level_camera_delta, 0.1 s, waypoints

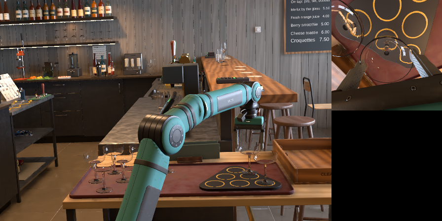R 322 455 1718, 0 100 0, -94 0 33, 91. Camera 599, -1 17 99, 100 4 0

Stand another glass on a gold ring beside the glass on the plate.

R501513498500500500495
